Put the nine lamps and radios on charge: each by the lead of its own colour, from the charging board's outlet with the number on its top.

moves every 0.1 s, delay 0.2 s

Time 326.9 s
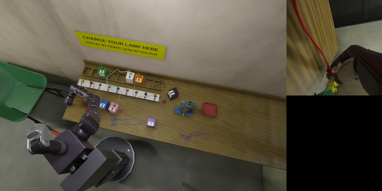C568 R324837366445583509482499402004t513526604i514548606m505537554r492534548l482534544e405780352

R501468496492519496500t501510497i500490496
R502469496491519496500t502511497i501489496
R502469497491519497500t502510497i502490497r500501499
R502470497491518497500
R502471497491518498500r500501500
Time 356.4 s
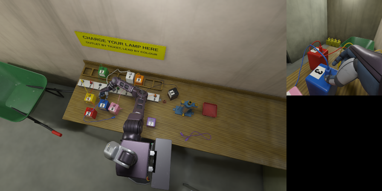C568 R409808369482576437402483508017t513519604i513560606m505537562r491535553l482533549e492769358

R497444480510508504500r500500501
R494457467511509504500
R491472455511510504500r500499501
R489491447511509504500
R488504444510509504500e507504495
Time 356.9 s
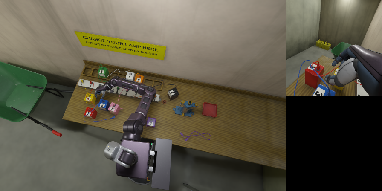C568 R407785358470584455405475517016t513519604i513560606m505537562r491534555l482533550e506759359

R490515453509507504500e501520489
R492519467507506503500e498530485
R495515483504504502500e498522488
R498507493
hold
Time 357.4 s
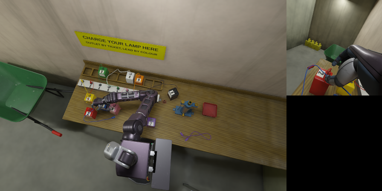C568 R403791339460587471409467524016t513519604i513560606m505537562r491534556l482533550e508767354

hold
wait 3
R499501499
hold
hold
hold
